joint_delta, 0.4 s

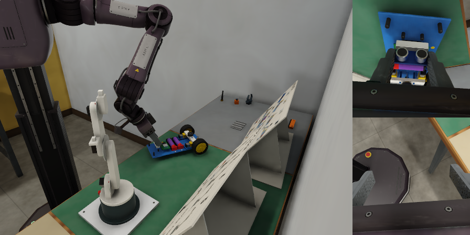R joints 62 63 -97 119 -40 4 -142, 322 -80 146, -9 63 -77, 99 15 0, 110. L joints 57 78 -108 115 -66 -51 -139, 249 455 68, 1 51 -86, -100 0 0, 45. Torso joints 834. Base. Camera 966 249 546, -83 34 -45, 38 93 0

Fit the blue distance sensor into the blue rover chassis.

L498496499496505500499491 B500500500
